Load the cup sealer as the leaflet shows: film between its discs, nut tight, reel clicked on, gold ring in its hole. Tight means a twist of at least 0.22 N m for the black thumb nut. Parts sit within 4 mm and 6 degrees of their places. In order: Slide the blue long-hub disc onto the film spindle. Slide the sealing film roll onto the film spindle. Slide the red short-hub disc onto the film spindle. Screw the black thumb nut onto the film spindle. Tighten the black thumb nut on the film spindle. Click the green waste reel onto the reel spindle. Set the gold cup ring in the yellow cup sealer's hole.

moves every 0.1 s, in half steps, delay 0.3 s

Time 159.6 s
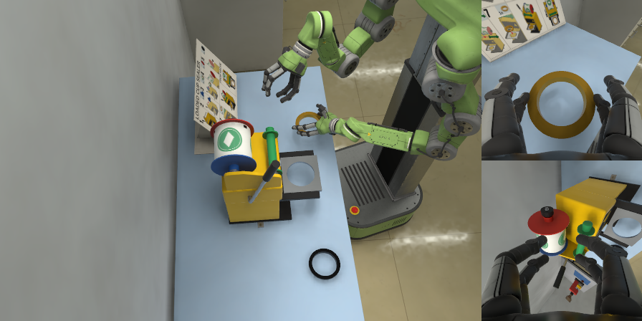C561 R505795474444568453576565504044t518470646i518530647m482530647r482470647e569820526 L541886507439558555567500574126t518574647i518426647m482437649r482563649e647832442

L484424457500464502500
L485430453500464502500
L488440450500464500500
L494456441500464500500e508496492
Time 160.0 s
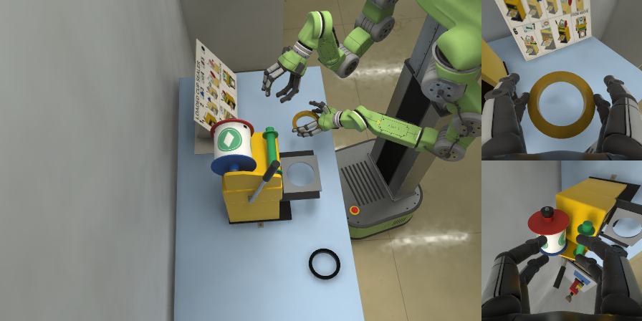C561 R505795474444568453576565504044t518470646i518530647m482530647r482470647e569820526 L537870497427557537545501589126t518574647i518426647m482437649r482563649e651828438

L503472431498462501500e517496490
L511490420498462500500e525492492
Re502500500 L513498415500464500500e528492495
L515504413500464500500
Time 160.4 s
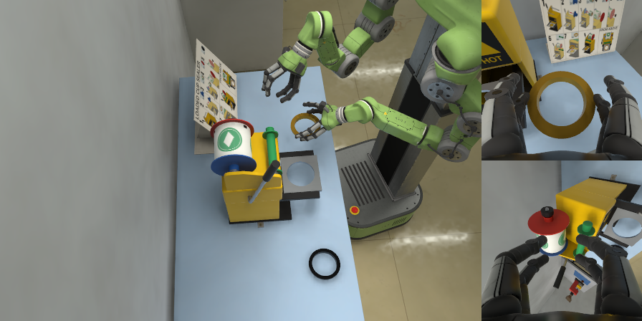C561 R505795474444568453576565504044t518470646i518530647m482530647r482470647e569820526 L535860483420557516520501598126t518574647i518426647m482437649r482563649e653826436

L517504414498462500500
L515504413498462500500
L515504413498464500500
L514504419500466500500
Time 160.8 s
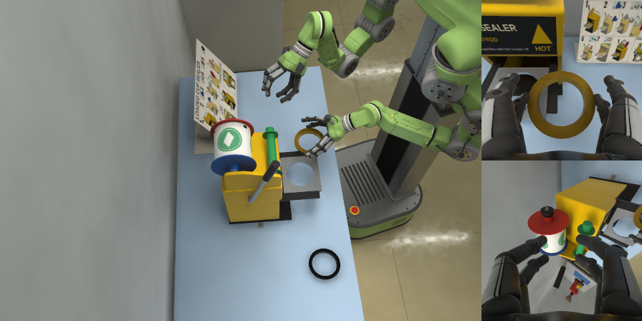C561 R505795474444568453576565504044t518470646i518530647m482530647r482470647e569820526 L538860461418557491489500599126t518574647i518426647m482437649r482563649e660824437

L513502429500468500500
L511502447498476500500
L508502467498486500500
L504502484498492500500
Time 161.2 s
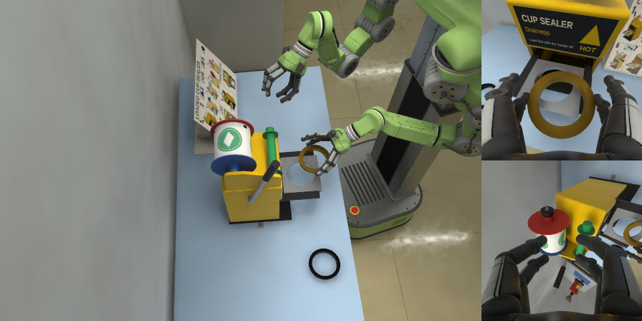C561 R505795474444568453576565504044t518470646i518530647m482530647r482470647e569820526 L541860444423557473466499594126t518574647i518426647m482437649r482563649e663823441

hold
hold
Le501510502
hold
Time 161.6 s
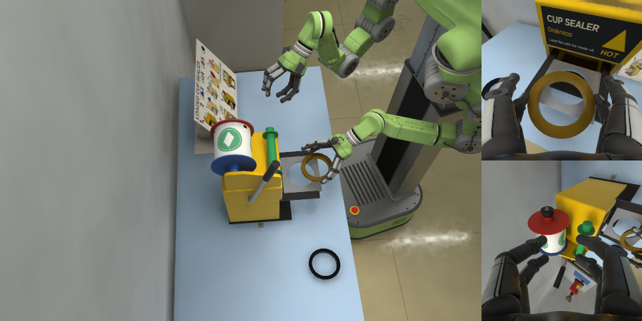C561 R505795474444568453576565504044t518470646i518530647m482530647r482470647e569820526 L541861441424557468462500592126t518574647i518426647m482437649r482563649e664823442

hold
L494502501
L485504501
L473508500502500500500
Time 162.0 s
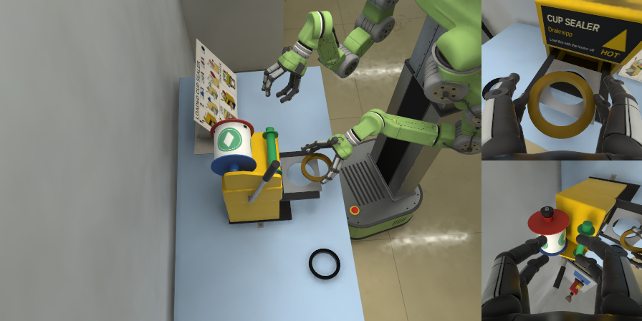C561 R505795474444568453576565504044t518470646i518530647m482530647r482470647e569820526 L541861441424557468462500592126t518574647i518426647m482437649r482563649e664824442

L463514501
L458516502
L461516501
L469514501501500502500
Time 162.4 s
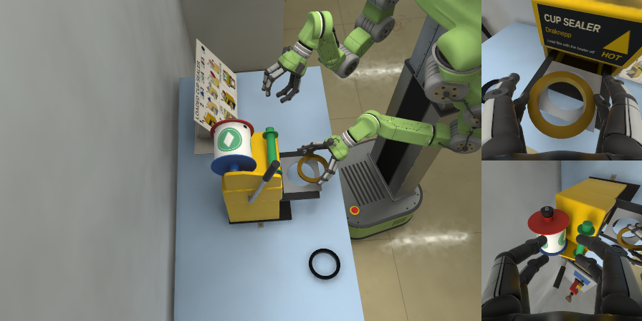C561 R505795474444568453576565504044t518470646i518530647m482530647r482470647e569820526 L534864440424557469462499592126t518574647i518426647m482437649r482563649e658827445

L479514501
L489514502500500500500
L498512501
L500510502
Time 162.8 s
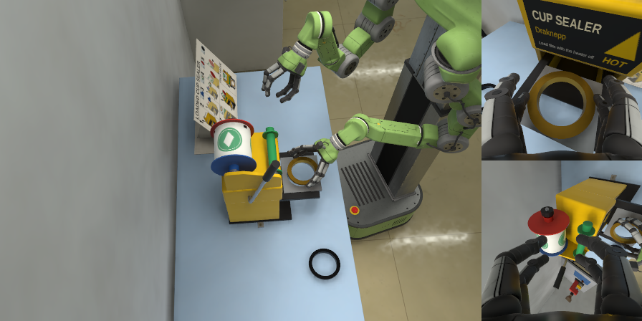C561 R505795474444568453576565504044t518470646i518530647m482530647r482470647e569820526 L528868440424557469461499592126t518574647i518426647m482437649r482563649e652830447

L501508502
L502506500
L504504501
hold
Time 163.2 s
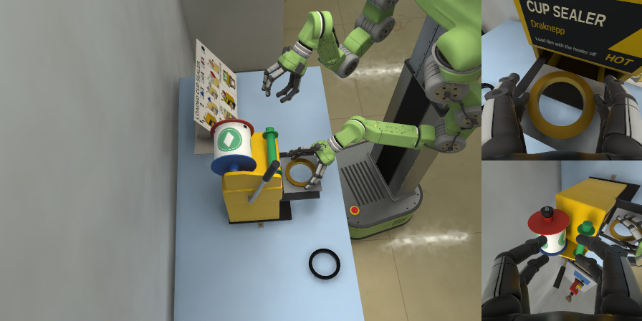C561 R505795474444568453576565504044t518470646i518530647m482530647r482470647e569820526 L527870440424557469461499592126t518574647i518426647m482437649r482563649e651831448

hold
hold
L502500500m500511502r500489502
Lm500500501r500500501
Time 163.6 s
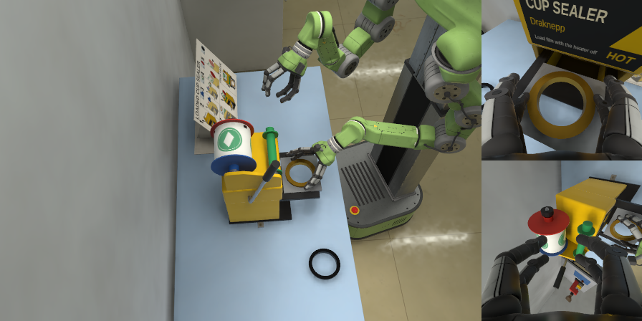C561 R505795474444568453576565504044t518470646i518530647m482530647r482470647e569820526 L527871440424557469462499592126t518574647i518426647m482437649r482564649e651831448

Lt500501500m500499500r500501500
Lm500499500
hold
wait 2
L507494504
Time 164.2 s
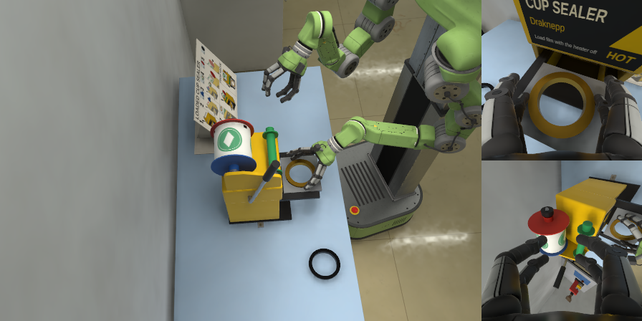C561 R505795474444568453576565504044t518470646i518530647m482530647r482470647e569820526 L527871440424557469461499592126t518575647i518426647m482436649r482566649e651831448

L513484505r500499501
L520470509
L530456513m500496500r500503500
L539444516m500493499r500506499
L546436515t500499500m500493498r500506498
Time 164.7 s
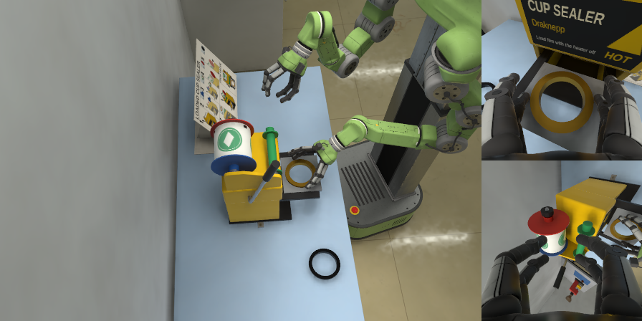C561 R505795474444568453576565504044t518470646i518530647m482530647r482470647e569820526 L530867441424557469461499592126t518575647i518426647m482436649r482565649e653829446

L539434499490496498500m500495498r500505498
L528438478481492495500
L508444450471488493500m500498499
L491452426460486488500
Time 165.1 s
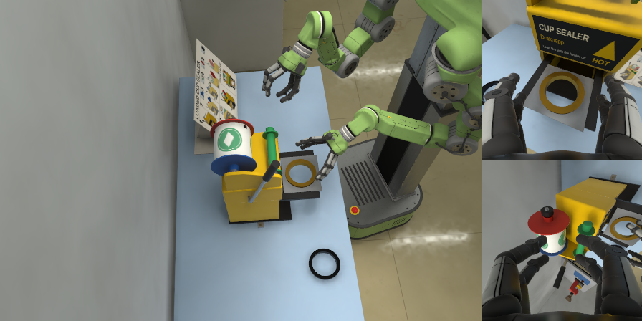C561 R505795474444568453576565504044t518470646i518530647m482530647r482470647e569820526 L539854443425557467461502592126t518574647i518426647m482428648r482571648e659825441

L483456409454482487500
L482458405452482486500
L482458403450482486500
L481456403450480486500
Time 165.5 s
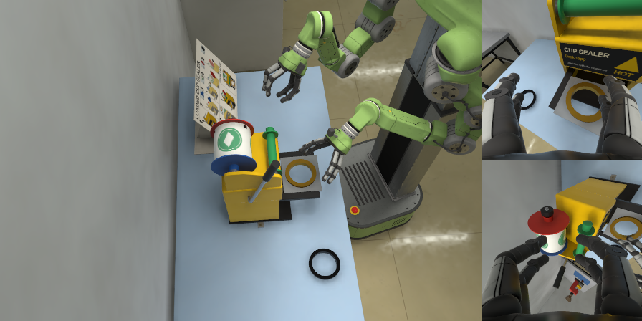C561 R505795474444568453576565504044t518470646i518530647m482530647r482470647e569820526 L538844428433551445453529584126t518574647i518426647m482427647r482573647e654826445

L481458403450480486500
L481460403452482486500
L476468404460484488500
L472478405467486492500
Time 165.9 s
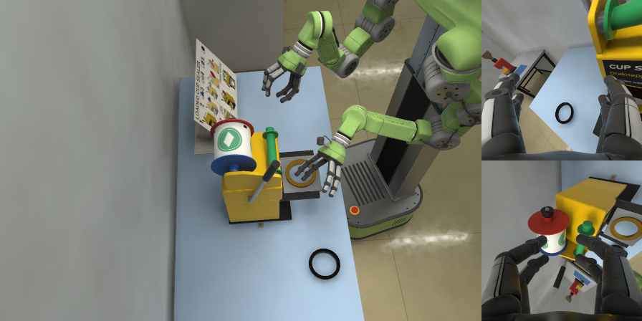C561 R505795474444568453576565504044t518470646i518530647m482530647r482470647e569820526 L534834406447533422449561560126t518574647i518426647m482426647r482573647e643830451

L462496410484492498500
L453516414501496502500
L450530420515500508500
L454542427522502510500
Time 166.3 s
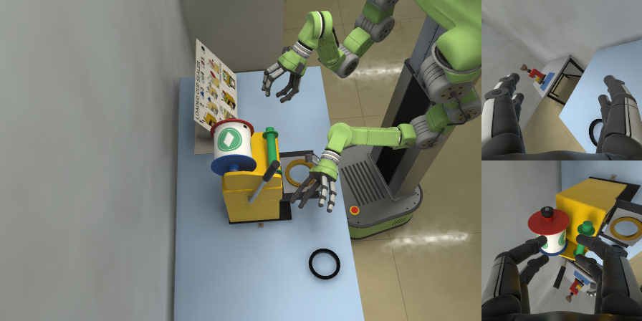C561 R505795474444568453576565504044t518470646i518530647m482530647r482470647e569820526 L526830383457518412448575541126t518574647i518426647m482426647r482573647e630832453

L471554441530506511500
L493566461537508515500
L519578480543510517500
L536586494547512518500
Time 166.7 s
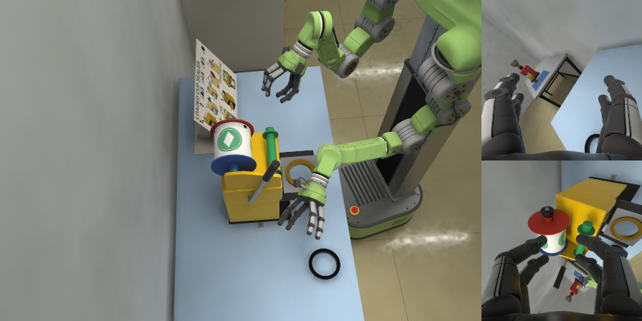C561 R505795474444568453576565504044t518470646i518530647m482530647r482470647e569820526 L518839369454528416444565552126t518574647i518426647m482426647r482573647e618833449

L541590500549512518500
L541590502549512518500
L539584501547512518500
L535576500541510516500
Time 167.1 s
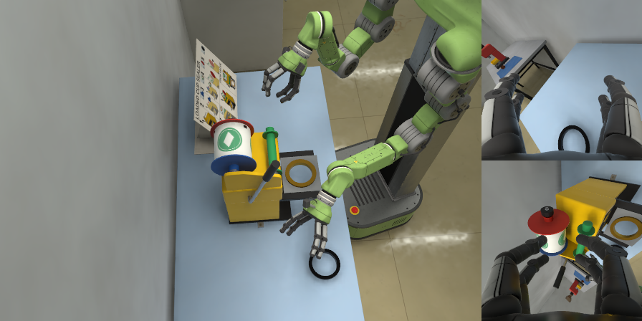C561 R505795474444568453576565504044t518470646i518530647m482530647r482470647e569820526 L525861367442550436442530576126t518574647i518426647m482426647r482573647e624832451

L527556500532508514500
L516532502520506509500
L508514502
hold
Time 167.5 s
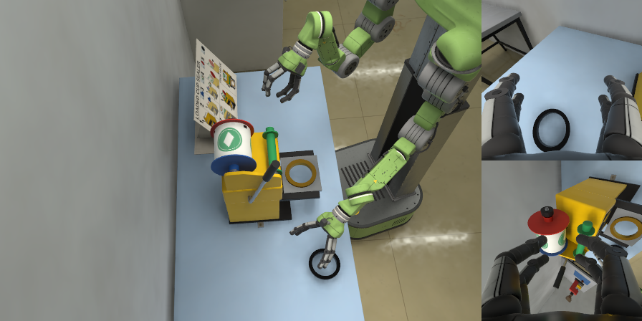C561 R505795474444568453576565504044t518470646i518530647m482530647r482470647e569820526 L531876367432558455446502584126t518574647i518426647m482426647r482573647e626833453

L501498502500500500500
hold
hold
hold
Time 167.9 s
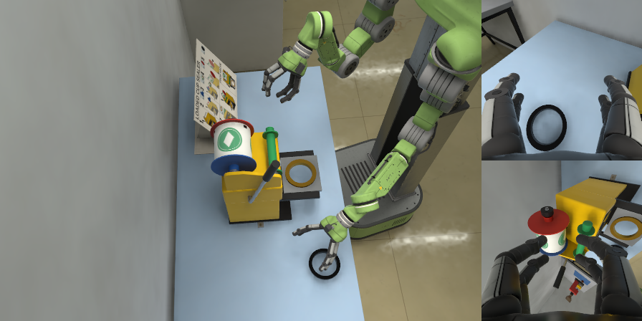C561 R505795474444568453576565504044t518470646i518530647m482530647r482470647e569820526 L532877368431558457447500585126t518574647i518426647m482426647r482573647e625833452

hold
hold
hold
hold
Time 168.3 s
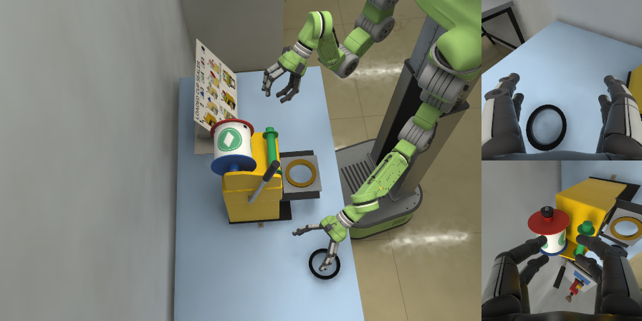C561 R505795474444568453576565504044t518470646i518530647m482530647r482470647e569820526 L532877368431558457447500585126t518574647i518426647m482426647r482573647e625833452

hold
hold
hold
hold
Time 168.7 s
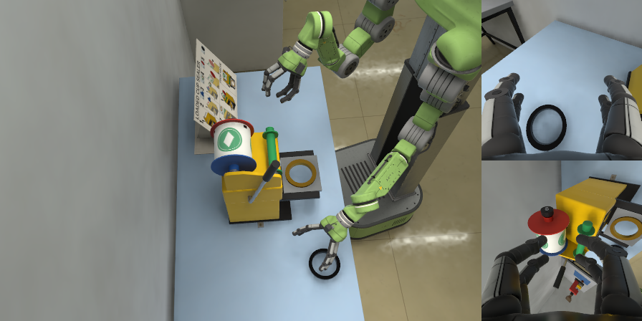C561 R505795474444568453576565504044t518470646i518530647m482530647r482470647e569820526 L532877368431558457447500585126t518574647i518426647m482426647r482573647e625833452

done
